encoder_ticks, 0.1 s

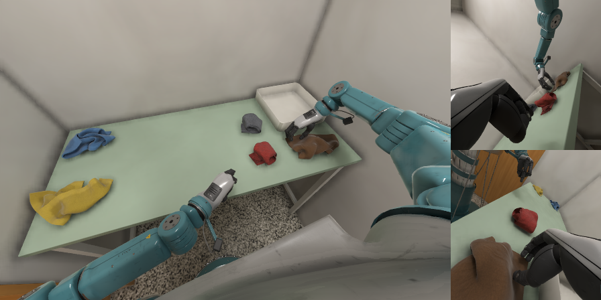R joints 54 59 -49 46 111 -82 -100, 463 -494 834, -1 0 -100, 26 96 0, 31, tips 15 23 125, 21 70 125, 4 70 125. L joints 35 20 -81 113 -26 -32 57, 350 -143 883, 37 -56 -74, -40 62 -67, 0, tips 21 -44 80, 17 -48 125, 6 -44 75. Torso joints 308. Base. Head -22 52. Camera 138 -28 1356, 57 -23 -79, -38 -93 0
2659,2718,1485,2576,3310,1120,908,31,15,23,125,21,70,125,4,70,125,2442,2273,1131,3332,1754,1682,2699,0,21,-44,80,17,-48,125,6,-44,75,308,0,0,2048,1797,2640

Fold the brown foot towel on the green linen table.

2656,2706,1486,2553,3306,1123,891,32,15,23,125,21,70,125,4,70,125,2442,2273,1131,3332,1754,1682,2699,0,21,-44,80,17,-48,125,6,-44,75,308,0,0,2048,1799,2640
